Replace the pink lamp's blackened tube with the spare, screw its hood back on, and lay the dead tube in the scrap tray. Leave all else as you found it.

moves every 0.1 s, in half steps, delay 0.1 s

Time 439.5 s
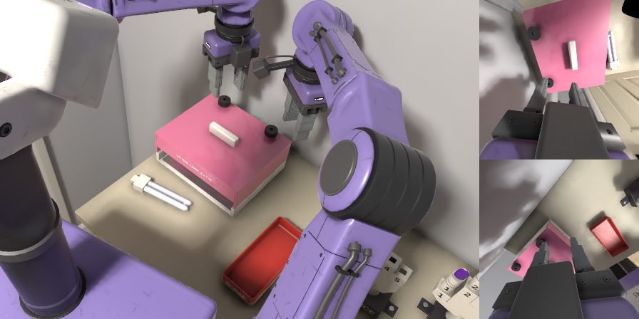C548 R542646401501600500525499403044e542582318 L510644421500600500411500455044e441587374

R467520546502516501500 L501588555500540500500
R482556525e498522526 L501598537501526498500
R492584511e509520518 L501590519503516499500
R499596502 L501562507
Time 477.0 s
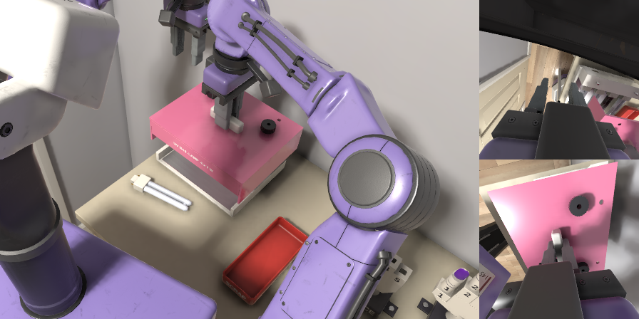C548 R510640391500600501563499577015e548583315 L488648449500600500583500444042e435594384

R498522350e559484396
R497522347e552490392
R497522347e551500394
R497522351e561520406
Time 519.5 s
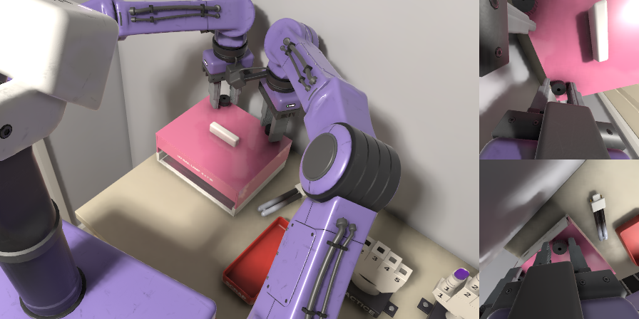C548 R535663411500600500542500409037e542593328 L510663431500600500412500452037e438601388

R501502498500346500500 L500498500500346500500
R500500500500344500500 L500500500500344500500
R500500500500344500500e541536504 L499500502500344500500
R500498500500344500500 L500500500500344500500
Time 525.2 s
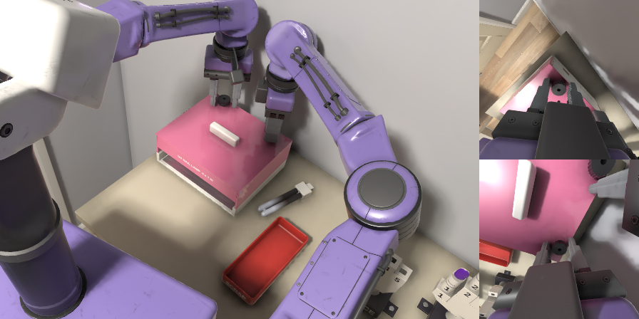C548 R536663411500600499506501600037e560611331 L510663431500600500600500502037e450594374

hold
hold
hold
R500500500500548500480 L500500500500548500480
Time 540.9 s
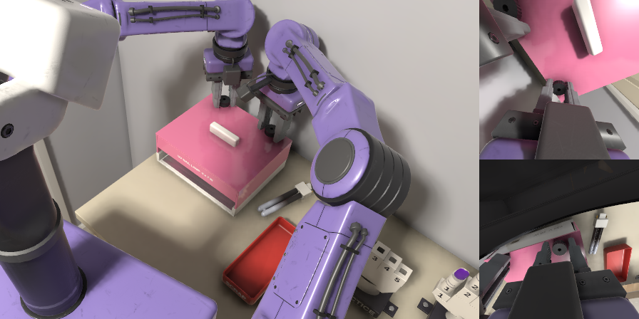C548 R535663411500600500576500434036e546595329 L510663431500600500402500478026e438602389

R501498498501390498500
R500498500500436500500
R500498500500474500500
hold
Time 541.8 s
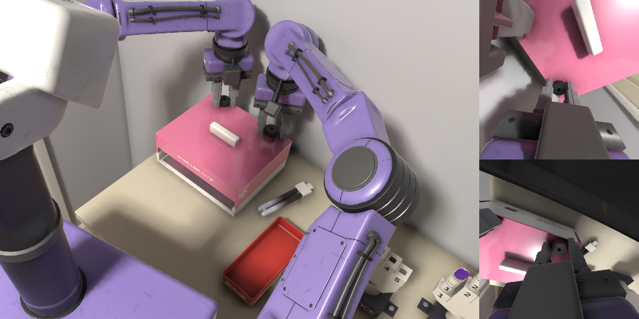C548 R536663411500600500599500487028e551599329 L510663431500600500402500478026e437602389

R500500500500604500500
R500500500500614500500e471478498
R500500500500616500500
R498500499500612500500
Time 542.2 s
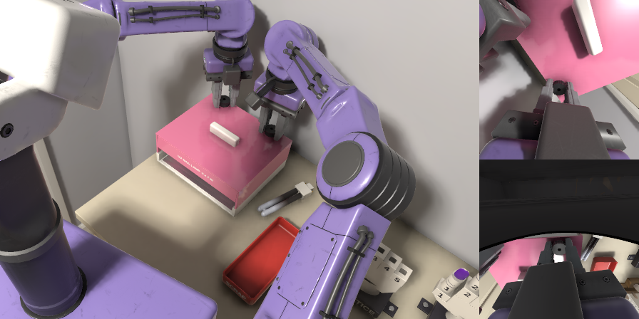C548 R536663411500600500581500442026e548596329 L510663431500600500402500478026e438602389

R498500499500606500500
R498498499500590500500
R500498500500572500500e480490499
R500498500501552498500
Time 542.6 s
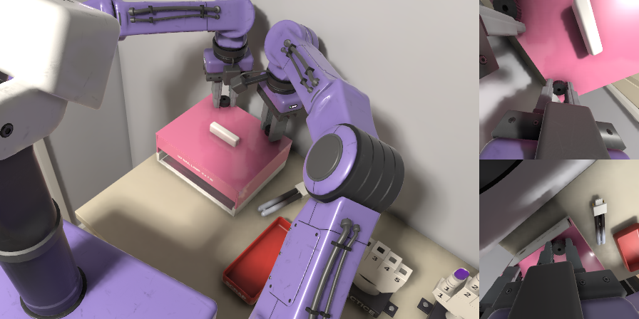C548 R535663411500600500537500407026e543593329 L510663431500600500402500478026e438602389

R500498500501532498500
hold
R500498500500506500500
hold
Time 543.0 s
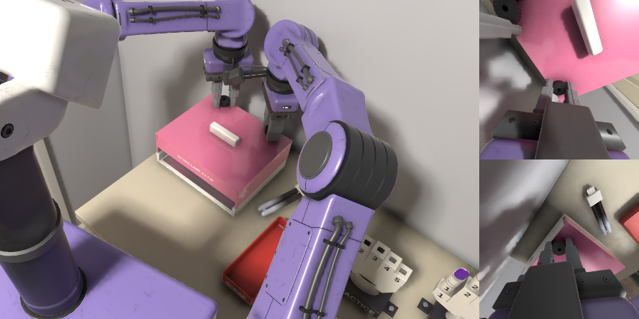C548 R536663411500600500515500401026e541592329 L510663431500600500402500478026e438602389

hold
R500498500500500500522 L498500499500500500516
hold
hold
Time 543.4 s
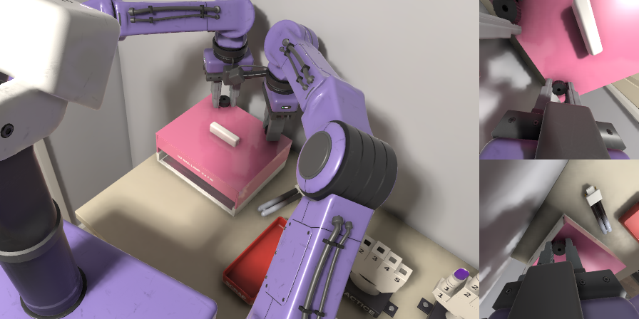C548 R536663411500600500514500401025e541592329 L510663431500600500402500479041e437602389

hold
hold
hold
hold
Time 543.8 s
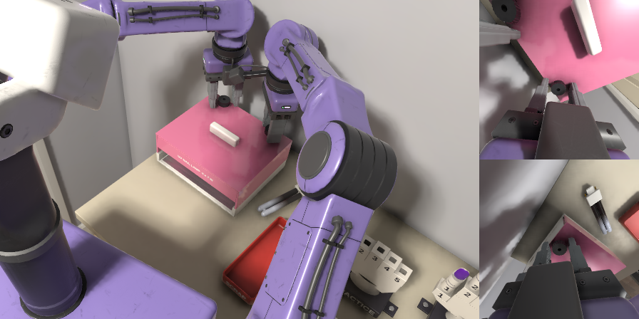C548 R536663411500600500514500401047e541592329 L510663431500600500402500478042e437602389

hold
R498496499
R498470499
R501436498 L500494500
R507404490500496500500 L499466497500498500500
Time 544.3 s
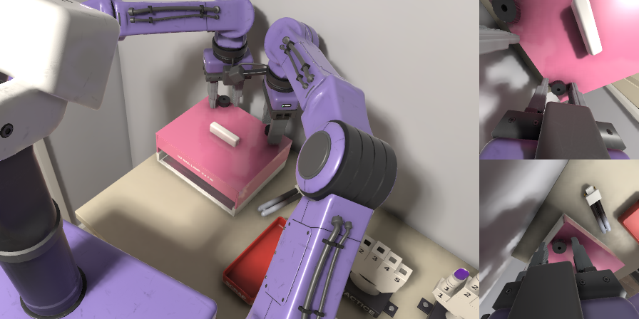C548 R535661411500600500514500401047e541592328 L510663431500600500402500478042e437602389

R517390477500488500500e507474470 L500434491500494500500
R537402456501476498500e526466450 L500406478500484500500
R555428434501464498500e547464432 L503398461500472500500
R571474417502456496500e566466417 L502412445499460502500
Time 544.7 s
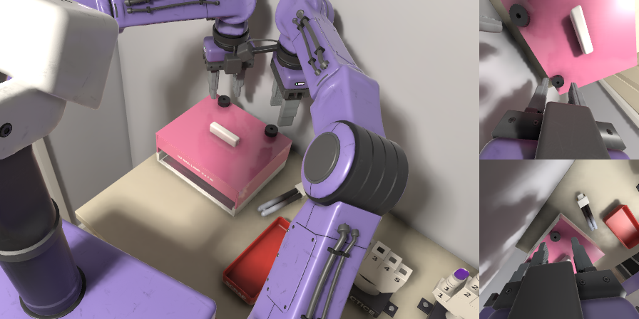C548 R539645407501600501522501402047e541588324 L510653430500600500403500474042e438599387

R574516410500452496500e578478412 L501436437499452502500
R568564418499456497500 L501464433499448502500
R556598432499462497500 L501486433500448500500
R539626453499474497500 L501506433500448500500
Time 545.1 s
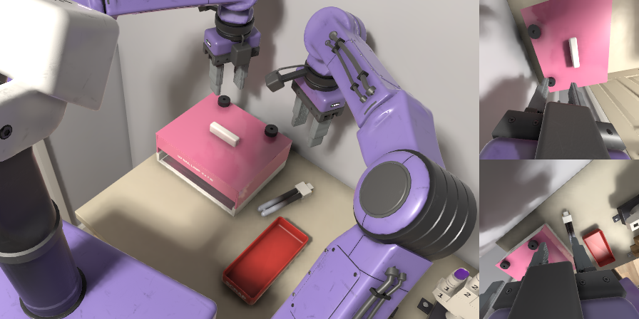C548 R550648394502600502545501411047e553583311 L510643420500600500413500450042e436591381

R524636472499484497500e544530494 L500524435498448499500e483468473
R510628485500492500500 L500556439498452499500e488478480
R504606493 L498584447498458499500e494488490
R501570498 L499600463500472500500
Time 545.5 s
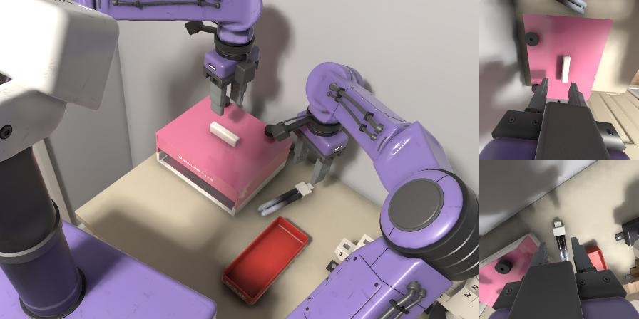C548 R554669389503600502553500415047e561587308 L510648409500600500430500428042e434585376

R500536500 L500594478500484500500
L498566490
R498504499
L499514497
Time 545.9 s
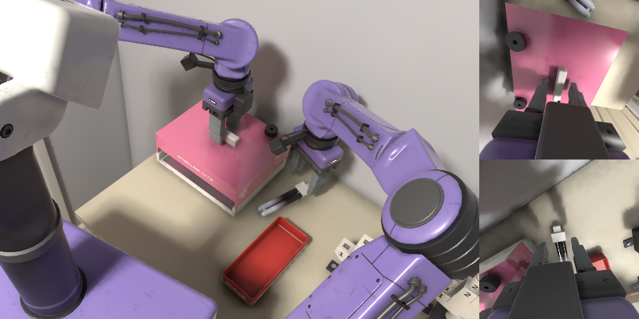C548 R554675389502600502554500416047e562590310 L510662406500600500438500422042e435586376

hold
L500502500
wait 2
L500500500
hold
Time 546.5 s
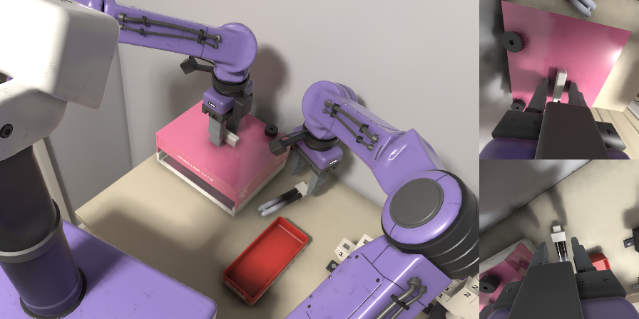C548 R554675389502600502554500416047e562590310 L510663406500600500438500422042e435586376

hold
R500518500 L500500500500500500466
R500536500 L502500501
R500550500 L509500509
R500552500 L516500517
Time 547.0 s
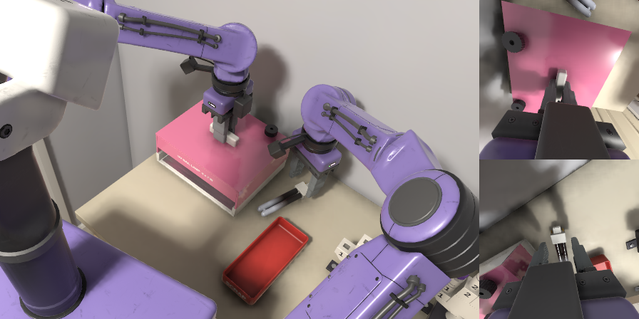C548 R554678389503600502554500416047e562591311 L510663406500600500438500422015e435586376

R500544500 L524502528500502500500
R502534501 L529502536
R501522503 L531504536
L528504533501502498500
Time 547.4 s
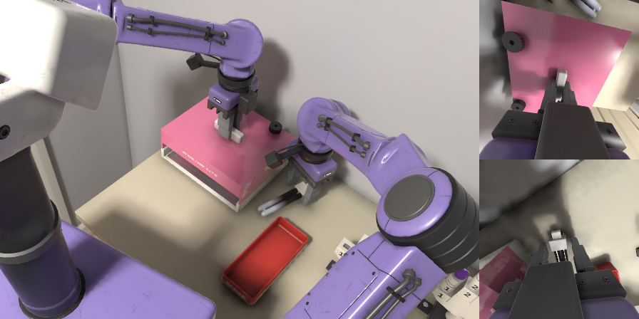C548 R554685389502600502554500416047e563593313 L513663409500600499437499423015e438589377

L521504525
L514504516
hold
L505504507500500500500
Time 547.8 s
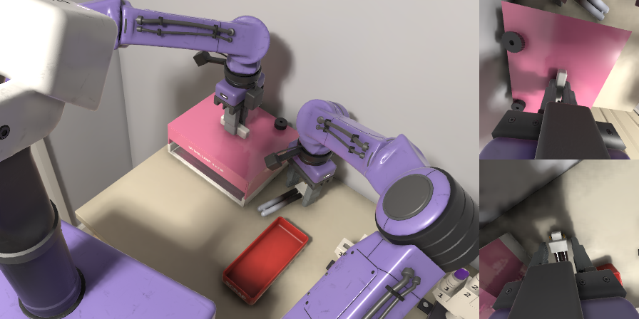C548 R554686389503600502554500416047e563593314 L516663412500600500436500423015e441592379

hold
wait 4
R503504504
R504506505
hold
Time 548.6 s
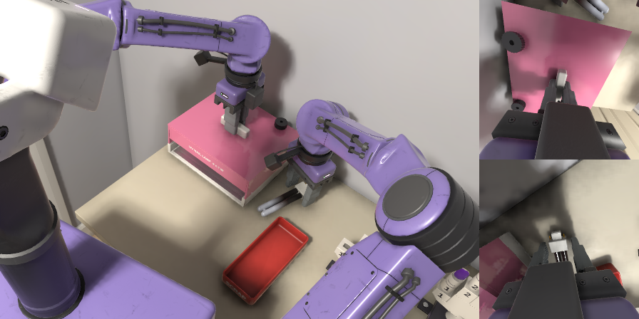C548 R554686389503600502554500416047e563593314 L516663412500600499436499423015e441592379

hold
hold
L501502503500500500500
hold
hold
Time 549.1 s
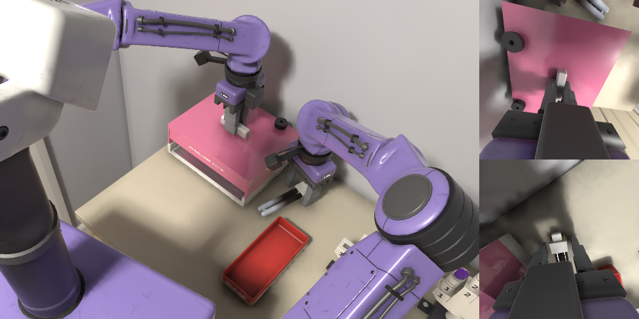C548 R554686389503600502554500416047e563593314 L516663412500600499436499423015e441592379

hold
hold
L502500501
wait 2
R500500500
R500500500500500500467 L502500501500500500527
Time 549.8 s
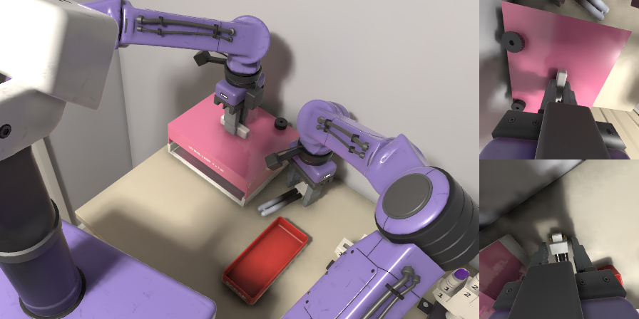C548 R554686389503600502554500416047e563593314 L516663412500600500436500423015e441592379

hold
hold
hold
R499488497 L499488502
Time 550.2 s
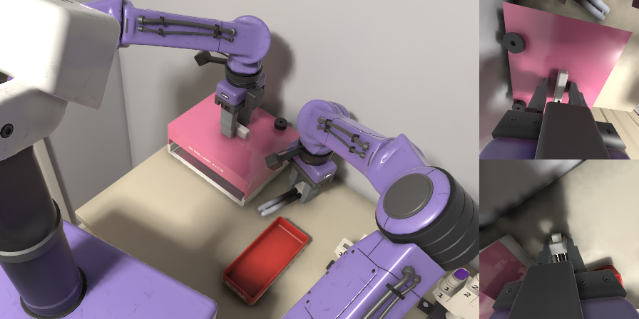C548 R554686389502600502554500416031e563593314 L516663412500600500436500423042e441592379

R498458495 L501462503
R494424486500496500500 L496428507
R486394466500492500500e497458442 L480400508
R474386441500486500500e499452420 L455394512
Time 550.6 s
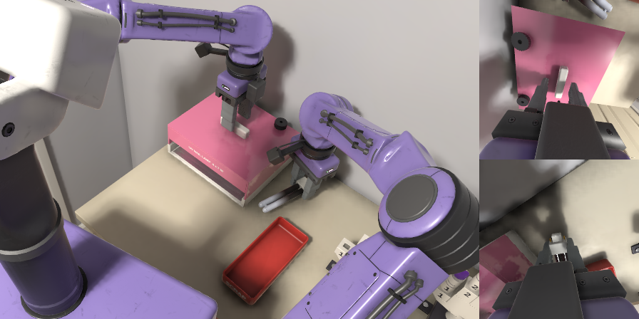C548 R554680388502600502554501416031e562591312 L516656413500600500436500423042e441591378

R463398412498480499500e505454401 L420414519
R455420393498474499500e508462391 L398448523
R451446379498470499500e512474387 L393482523500500500500
R449478378497470501500e525494393 L411502519
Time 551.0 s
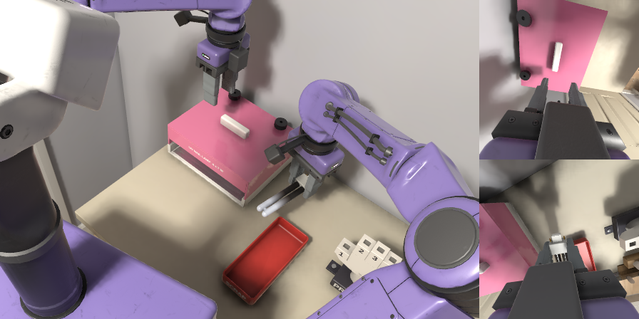C548 R548664375503600503563501422031e563584297 L504644416500600500436500423042e432585377

R454518385497472501500e549526415 L444508511
R462552405497478501500e561548444
R475576435497484501500e555550477 L492504503
R485576465e538538502
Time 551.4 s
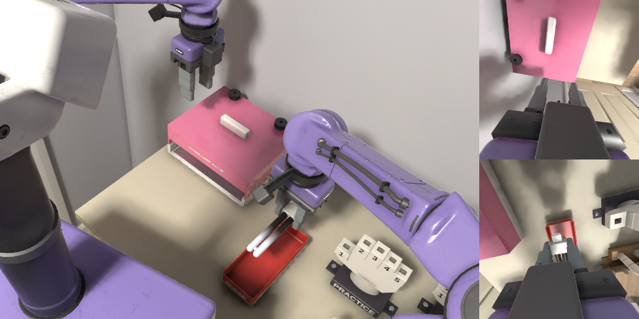C548 R541666358503600503574500432031e568585282 L495644418500600500436500423042e422582377

R492552485e519520508
R496528495
hold
hold
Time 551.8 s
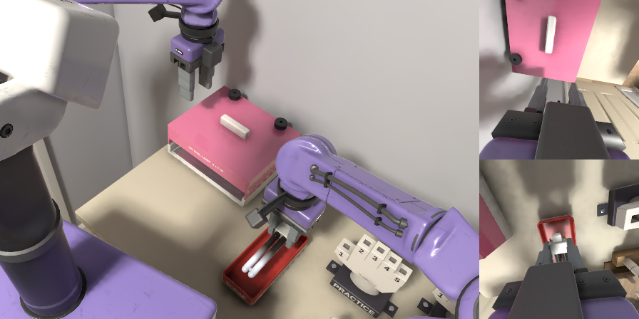C548 R540675355502600502575500434031e573590283 L495645418500600500436500423042e422582377

hold
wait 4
R499498497
R497498496
hold
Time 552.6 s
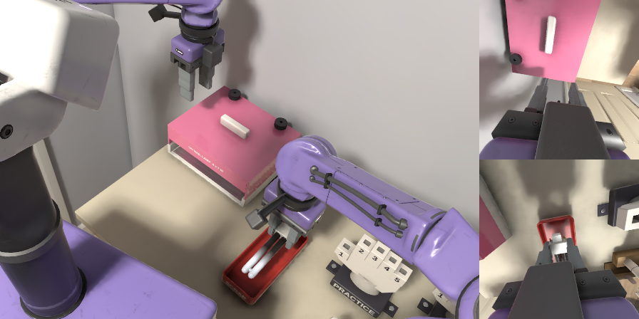C548 R540675355502600502575500434031e573590283 L495645418500600500436500423042e422582377

hold
hold
R500516500
R500534500
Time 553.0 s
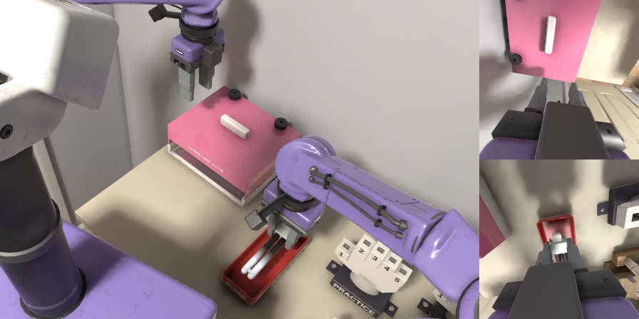C548 R540675354502600502575500434031e573590283 L495645418500600500436500423042e422582377

R500550500
R499552502
R497544501e508512520
R498532499
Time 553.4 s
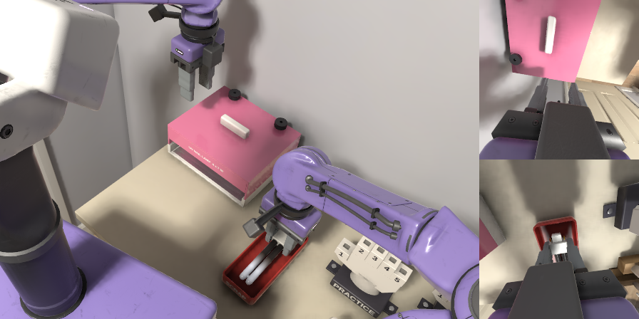C548 R540682355502600502575500434031e573591286 L495645418500600500436500423042e422582377

R498518499
hold
hold
hold
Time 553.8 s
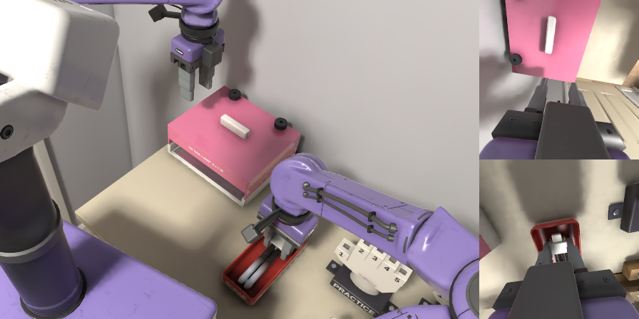C548 R540685354502600502575500434031e574592287 L495645418500600500436500423042e422582377

hold
R500500500500500500510
R500500500500500500509
hold
hold
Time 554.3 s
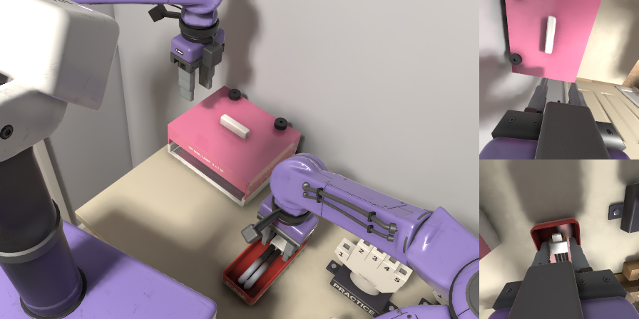C548 R540685354502600502575500434040e574592287 L495645418500600500436500423042e422582377

R500484500
R500456500
R500422500e492482464
R500392500e486476454
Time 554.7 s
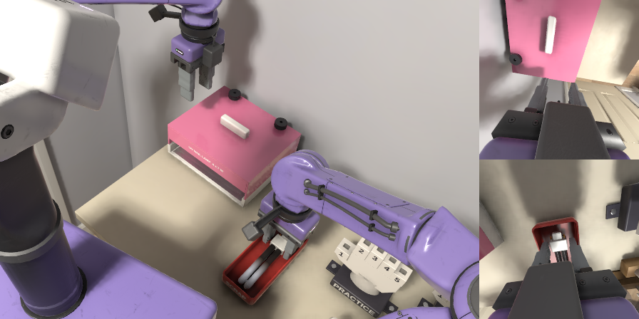C548 R540682355502600502575500434040e574592286 L495645418500600500436500423042e422582377

R500384500e491484457
R498392499500500500500e502498467
R498418499e508508480
R500452500e509510491
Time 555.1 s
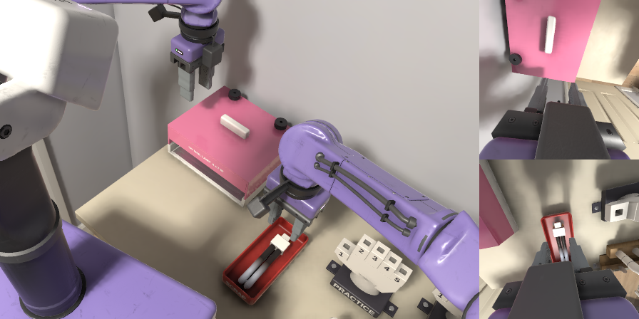C548 R539664354502600503575500434040e572589280 L495645418500600500436500423042e422582377

hold
hold
hold
hold
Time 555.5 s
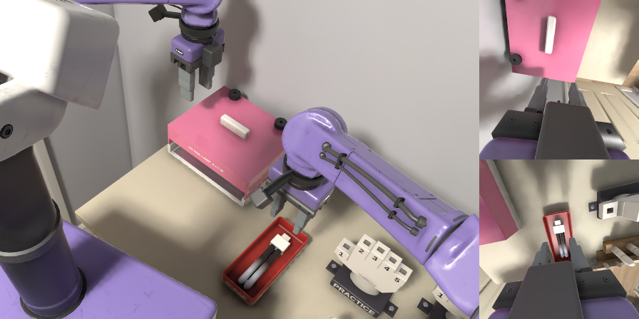C548 R540660355502600502575500434040e574590278 L495645418500600500436500423042e422582377

hold
hold
hold
hold
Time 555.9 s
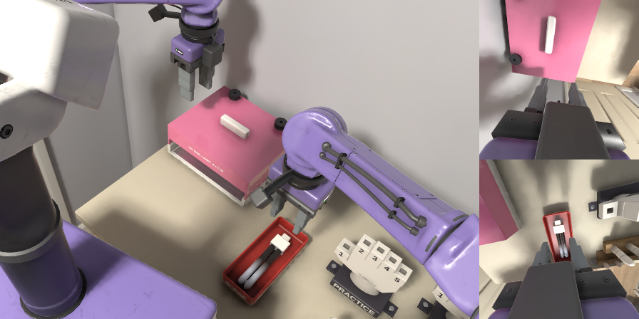C548 R540660355502600502575500434040e574590279 L495645418500600500436500423042e422582377

hold
hold
hold
hold
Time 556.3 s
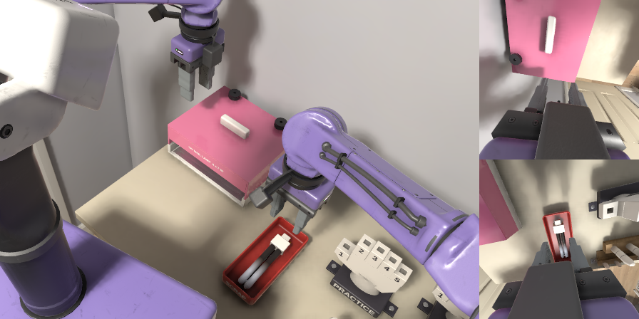C548 R540660355502600502575500434040e574590279 L495645418500600500436500423042e422582377

done
